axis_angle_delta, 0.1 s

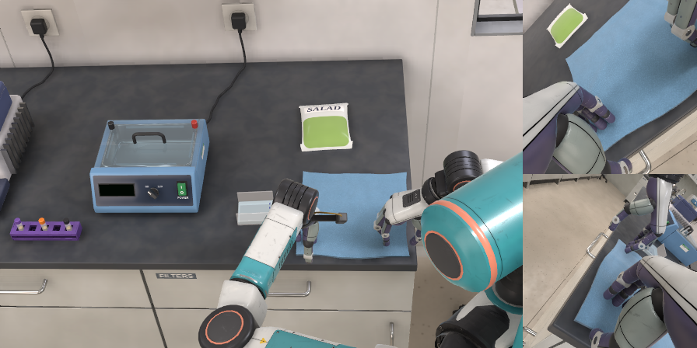R 426 -164 25, 3 3 -100, 72 69 5, 40, tips 15 20 122, 21 75 123, 4 75 123, -12 76 120, -28 78 107. L 542 -13 29, -17 17 -97, -67 70 24, 50, tips 15 -15 122, 21 -80 123, 4 -80 123, -12 -81 120, -28 -83 106. Camera -269 671 1392, 56 -40 -73, -65 -75 -9

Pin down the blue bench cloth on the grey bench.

right position: 0.0 0.1 -0.5; rotation: 0.48 -0.85 -0.20 0.1; gripper: 4.0; thumb: 0.0 0.0 0.0; index: 0.0 0.0 0.0; middle: 0.0 0.0 0.0; ring: 0.0 0.0 0.0; little: 0.0 0.0 0.0
left position: 0.1 0.0 -0.6; rotation: -0.24 -0.97 -0.04 0.1; gripper: 5.0; thumb: 0.0 0.0 0.0; index: 0.0 0.0 0.0; middle: 0.0 0.0 0.0; ring: 0.0 0.0 0.0; little: 0.0 0.1 0.0
